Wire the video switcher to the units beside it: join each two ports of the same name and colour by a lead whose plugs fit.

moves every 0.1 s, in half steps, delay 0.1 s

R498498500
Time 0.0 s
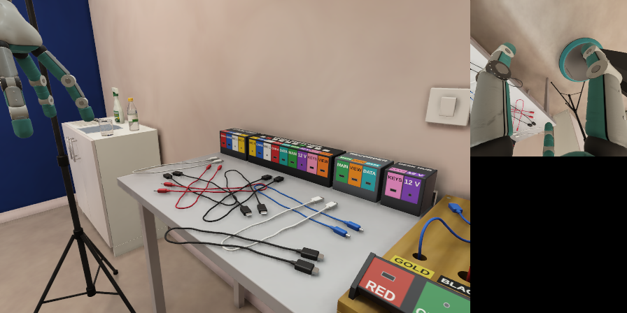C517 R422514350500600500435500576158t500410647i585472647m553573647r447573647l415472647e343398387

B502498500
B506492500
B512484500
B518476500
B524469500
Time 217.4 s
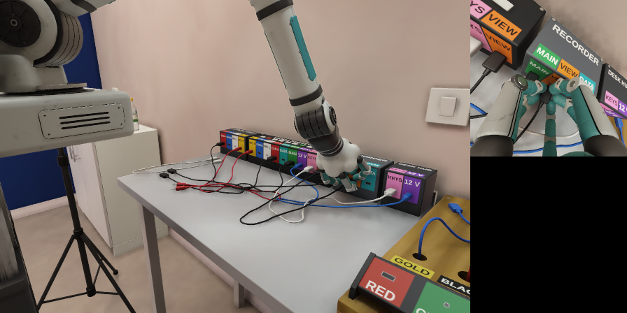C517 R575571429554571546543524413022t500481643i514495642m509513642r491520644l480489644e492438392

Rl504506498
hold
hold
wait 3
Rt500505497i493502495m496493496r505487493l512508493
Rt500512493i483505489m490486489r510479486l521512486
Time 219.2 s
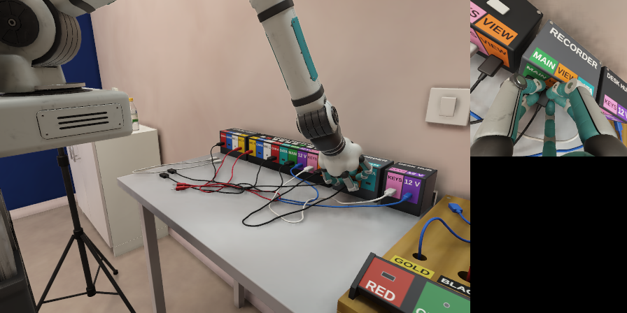C517 R577571430554570546543524413017t500483642i505498636m506510640r492520643l481490643e493439393

Ri495503497m492488490r508477486l521512486
Rt500503498i503501502m495494496r503484492l513510492
Rt500497502i511498507m499501501r498491498l505508498
Rt500491504i518496510m504508505r493498502l497505502
Rt500491505i520496511m505509506r492499503l494503503
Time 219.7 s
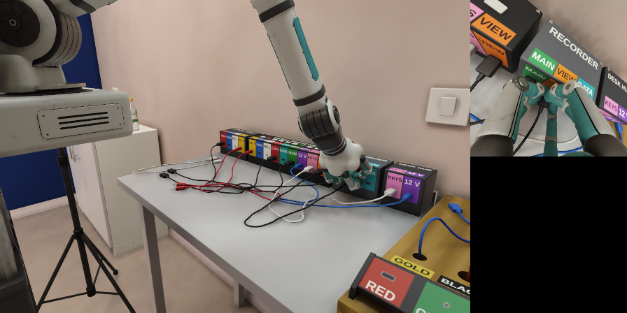C517 R577572430553571546543524413015t500484641i503497635m506509640r495519643l483490642e493439393

Rt500498501i512498507m500502501r498492498l503505499
Rt500510495i502501501m492489492r507481490l517508491
R509500512t500516490i494503495m486480483r513474482l525511483
R512500512t500513492m489484487
R514498511m492488490r508477485
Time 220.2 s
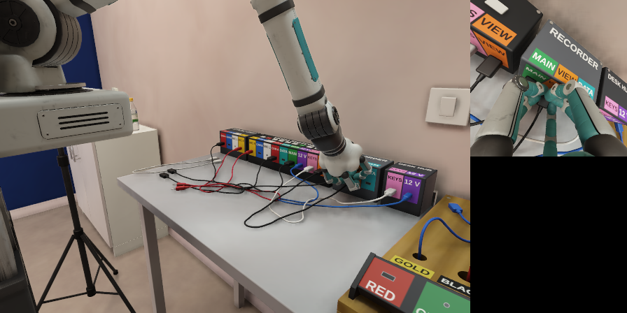C517 R577572430554571546543524413013t500487640i503498634m505508639r495519642l483490643e493439393

R515498514t500508495i496503498r507478486l520512486
R514502515
R512504519m492489491
R511502521
R511498521t500502499i504500504m496495497r501484493l512509493
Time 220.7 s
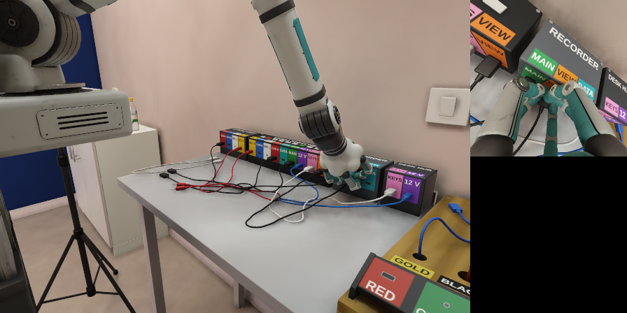C517 R577572431553571546543524413012t500487640i500498633m507507639r497519642l484490642e493440394

R513494517t500496502i512498508m500502501r496491498l503506498
R516496517t500490505i519495512m505509506r491498503l495503503
R517498515t500490505i521495512m506510506r491498503l494502503
R517500515t500496502i516496509m502503501r496492498l502504499
Rt500504498i505500503m493489492r504482491l514508492
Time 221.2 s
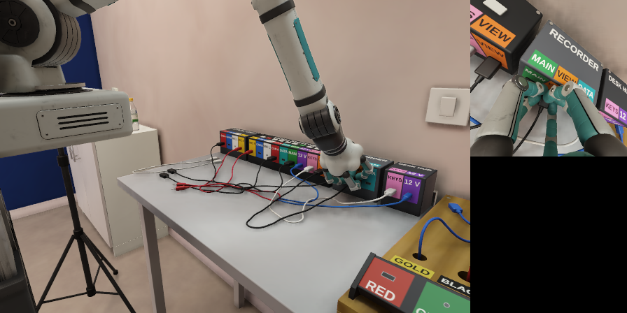C517 R577572431554571546543524413021t500484641i501498635m510514643r493522644l481491644e493440394

Rt500511493i497503496m487481484r510475483l523511484
Rt500511494i498502497m489484487r509475484l522510485
Rt500508495i499502500m492488491r507477486
Ri501501502m492490492l520511487
Ri504500504
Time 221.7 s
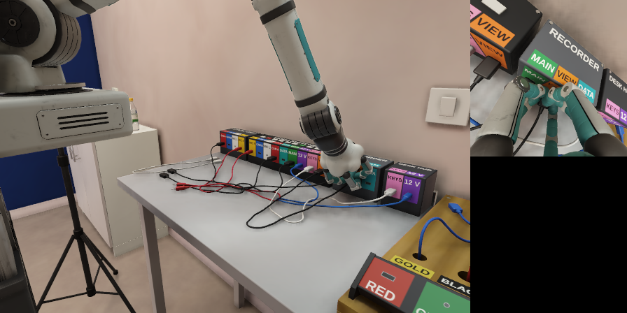C517 R577572431553571546543524413009t500489639i496500629m506506638r497518641l484490642e493440394

Rt500505497
R517496518
R522496522t500504498i504500504m493493494r506482490l517510490
R517496518t500502499i502500502m497497498r502492497l507504497
R510494511t500499500i501500500m501500500r500499500l500499500
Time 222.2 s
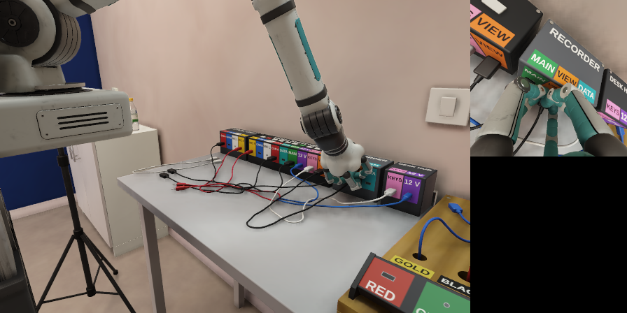C517 R578572431552572546543524413009t500490639i495500629m505505638r497519641l483490642e493440394

R502492504r499500500l500499500
R497492498t500499500m501501500l500499500
R493486496t500499500i502499501r500499499
R491476495t500499500i503499502m501501500r500498499
R487460494t500496500i506498503m502503500r498501499l498497499
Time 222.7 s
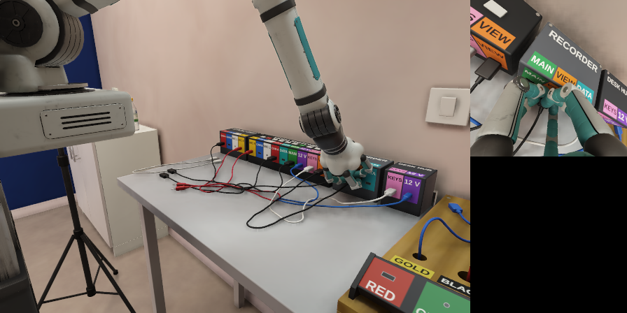C517 R577570431554571546543524413013t500488639i496500628m507507639r496521643l479491643e492437393

R480446495t500488504i519495511m508512504r491506502l491496501
R456446504t500482505i526493513m511517506r487509503l485497503
R429456518t500484505i527492513m510516506r488507504l487499503
R409472531500492500500t500489503i521494508m507511504r492504502l492501502
R401488536500482500500t500494503i513496505m504507503r495501502l497501502
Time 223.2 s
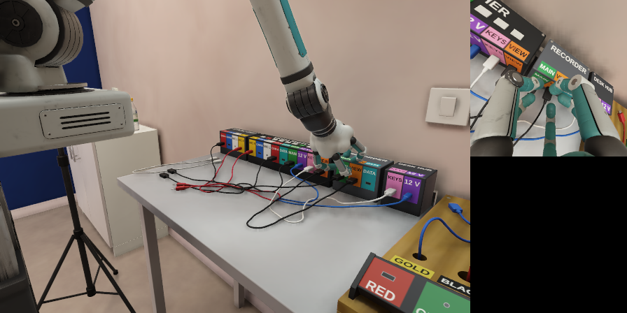C517 R566558433554570546543524413046t500469645i523492643m518523645r483528645l467488645e482424394

R401498536502472501500t500497501i508498502l500501501
R404500535503464499500t500498501
R405500534501462498500m501501500r499500500
R405500534500460500500i501500501
R406500536502460501500
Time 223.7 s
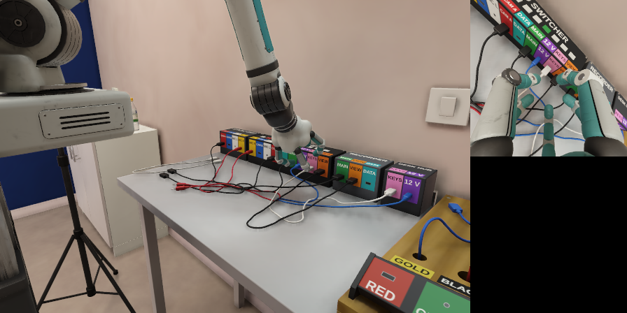C517 R540558443540570560566524429054t500465647i533489646m521528647r479528647l466489646e477419396

R406500536502460501500
R407500535502460501500
R407498535503460499500
R407498535503460499500
R407498535500460500500
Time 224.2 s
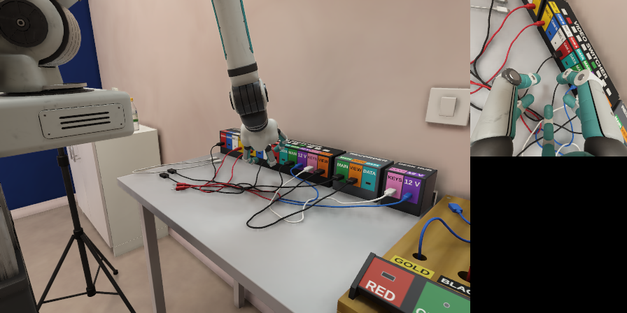C517 R514558453516569571587524457055t500464647i534489647m521529647r479528646l466489646e474418400

R407500535500460500500
R406500536503460499500
R406500536502460501500
R407498535500460500500
R407498535500460500500
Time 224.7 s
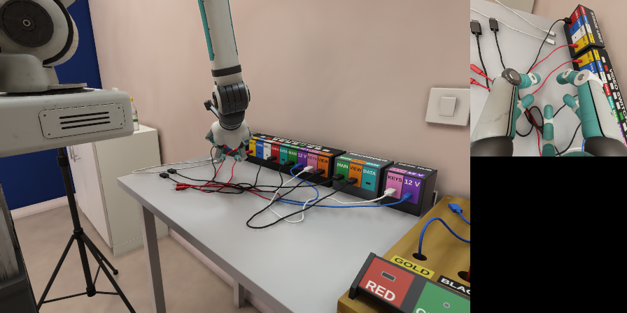C517 R491558462493569572596524487055t500464647i534489647m521529647r479528646l466489646e471417405

R406498536503460499500
R407498537503460499500
R408500536500462500500
R408500536500462500500
R408500536502460501500
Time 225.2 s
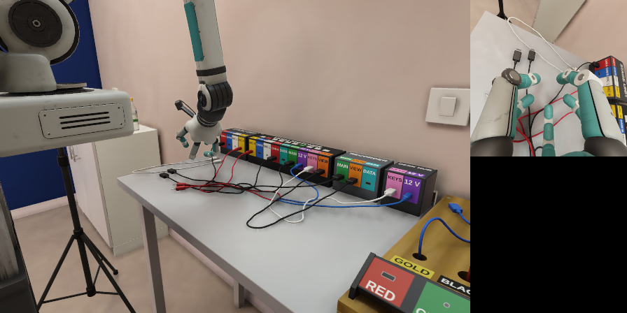C517 R463558473466569564594523525055t500464647i534489647m521529647r479529646l466489646e463417418

R412508533502462501500
R419520530502464501500
R437526523503472499500
R461526514501480498500
R481516505500488500500
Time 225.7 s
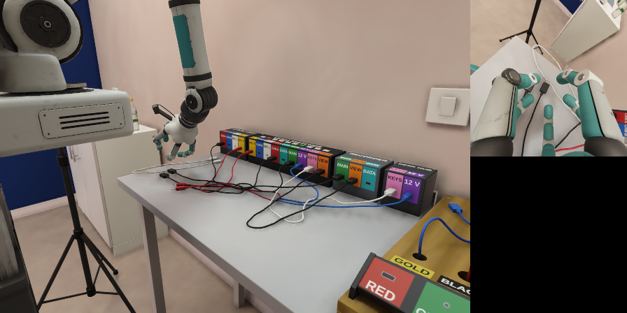C517 R443562481449568552583522552055t500464647i534489647m521529647r479529646l466489646e459421429

hold
hold
hold
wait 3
R502498497
hold
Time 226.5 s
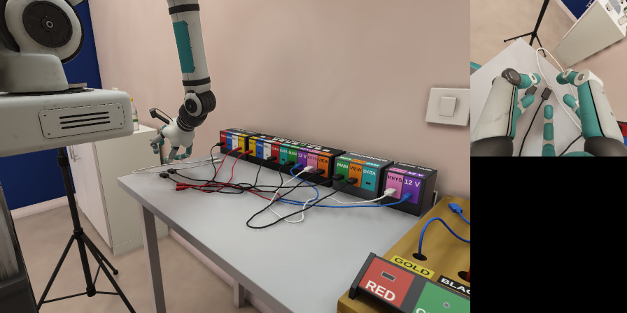C517 R441564481446568549580522556055t500464647i534489647m521529647r479529646l466489646e459423431

hold
hold
R498504511499496502500
R497510528497492505500
R497524540493490508500
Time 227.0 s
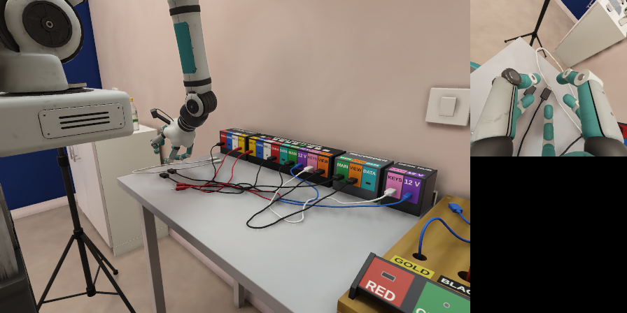C517 R441566484444568547578524558055t500464647i534489647m521529647r479528646l466489646e459425434

R496536542493490508500
R496546526495492504500
R499548509
R500540500
R499528497
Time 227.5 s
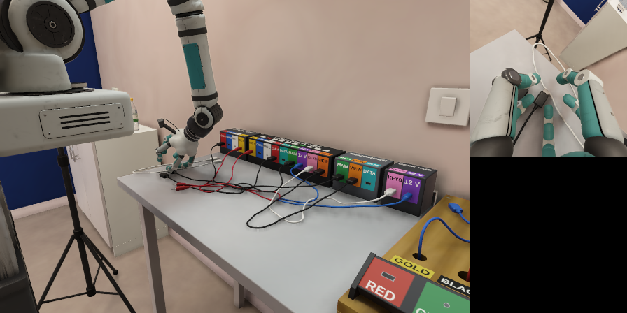C517 R440577491439568541573529561055t500464647i534489647m521529647r479528646l466489646e462437442

R499514497
R499506497t500502500i498501500m499499500r501499500l501501500
R500504496t500506500i494502500m497496500r502497501l504502501
R503504495t500509500i491503500m495493500r504494501l507503500
R504506493t500510500i489503500m494491500r504492501l510503500
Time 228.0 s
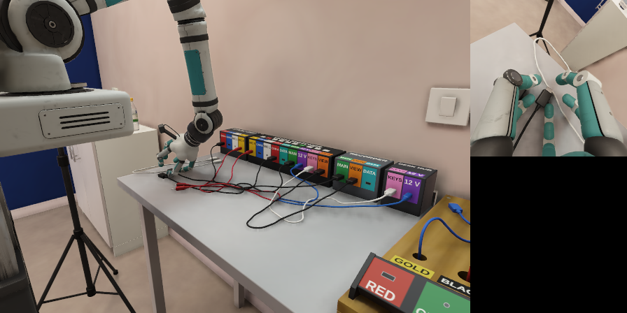C517 R441580490439568541574529561046t500470647i529491647m519525647r483525647l470490647e463439443

R502506492t500511500i489504500m493491500r505491500l511503500
R501504494t500511500m493490500r498500500l499500500
R500502496t500506499i494502499m497496499
Rt500504499i495501499m496495499
Rt500502499i495501498m498497498r500494499l507505498
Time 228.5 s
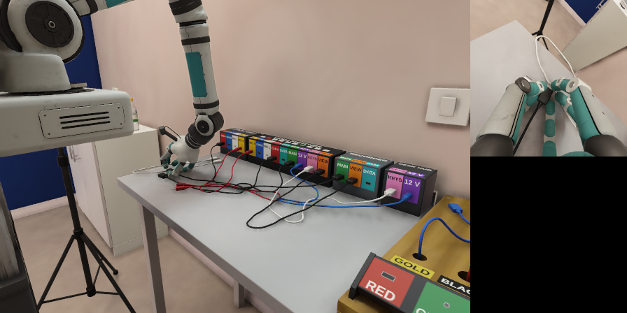C517 R441581490439568541574529561024t500483646i517494647m511515646r488522646l474489646e463440443

R502500497t500505497i492503495m495494496r503490497l512506496
Rt500506497i491503495m495493495r505488496l514507495
Rm496495496
Rt500502499i497501498m498497498r501490496
Rt500498501i501500501m501501501r497494499l503506498
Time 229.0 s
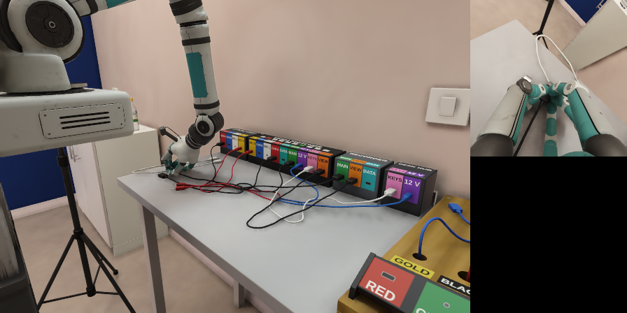C517 R441581490439568541574529561013t500488644i510497643m506509642r494519645l482489645e464440443

Rt500496502i504499502m503503503r495496500l500505500
R499492497t500497501m503503502
R499476497t500501499i499500499m500499499r498492497l504507497
R499458497502504501500t500504498i495502497m497496497r501489496l509508495
R499446497500512500500
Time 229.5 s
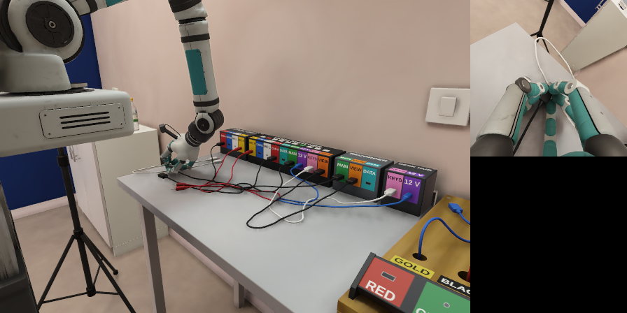C517 R441577490439567542574529560016t500487644i511496643m507510643r492519645l481489646e462436441

R502440497500522500500r501490496
R505440496501530498500t500499500i499500500m500499500r499492498l505507497
R515446495501534498500t500497502i503499502m503503502r496496500l500506500
R527456493501536498500
R539468493500538500500t500501500i500500499m501500500r498492498l503507498
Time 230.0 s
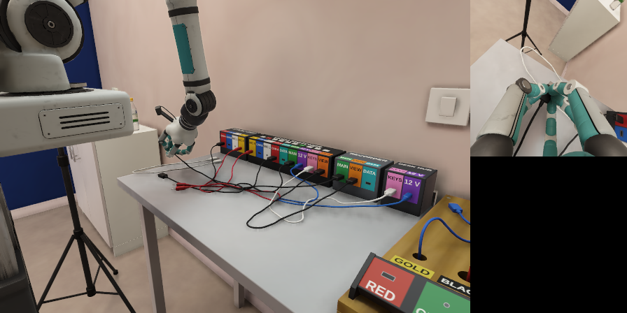C517 R445563489454568557588528538018t500485645i512496644m508511644r492520646l481489646e457422432

R546482493500538500500t500504498i495502497m497496497r501489495l508507495
R551492493499536497500l508507495
R554496493499536497500i497501498
R552496492501538498500t500499500i499500500m500499500r498492498l505507497
R552498494501538498500t500496501i504499502m503503502r496496500l500506499
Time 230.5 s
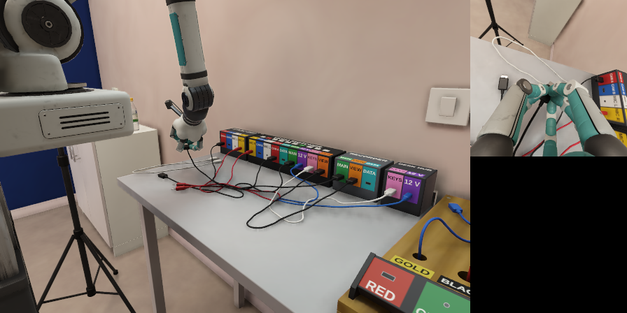C517 R457560489474569568596527509013t500488644i510497642m506510642r494519645l482488645e457419428

R552498494499536497500
R552498494499536497500t500499501i502499501m502501501r497495499l501506499
R551498493501538498500t500503498i496501498m498496498r500490496l507507496
R551498493501538498500t500504498i495502497m497495497r501489496l508508496
R552498494499538497500
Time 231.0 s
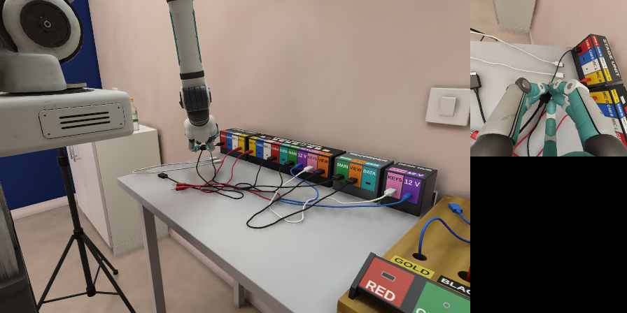C517 R474560488501569573593526473015t500487644i510496643m507510643r493519645l482489645e458418426

R552498494499538497500l507508496
R552498494499536497500t500497502i504499502m503503502r496496500l500506500
R552498494499536497500
R551498496499538497500t500498501i502499501m502502502r496495499l501506499
R551500496501538498500t500503498i496501498m498497498r500490496l507507496
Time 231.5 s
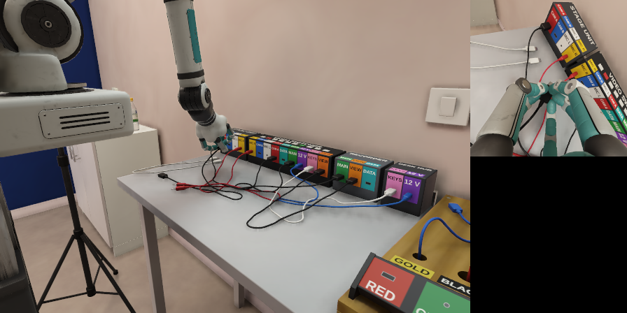C517 R488560487527569567579524444019t500485645i513496644m509512644r492520646l480489646e457418427

R552502499501538498500t500504498i494502497m496495497r502489495l508507495
R552506503499538497500
R548512510499538497500i497501498
R545518515499538497500t500497502i504499502m503503502r496496500l500506500
R541524520499534497500
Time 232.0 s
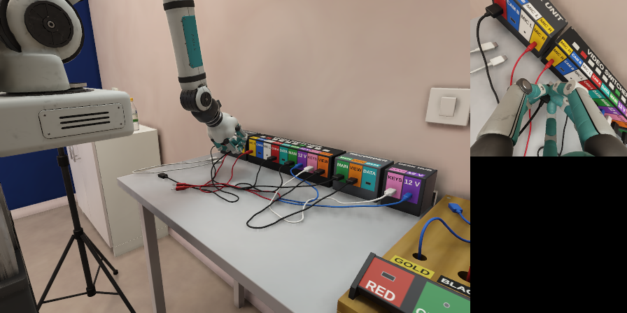C517 R502563489549569554556523420014t500487644i510496643m506510643r493519645l482488645e456422433

R541532525501524498500
R539536528501514498500t500501499i498501499m499499499r499492497l504507497
R533530522t500504497i494502497m497495497r502489495l508507495
R521518515500502500500
R510508506t500502499i496501498m498497498r501490496
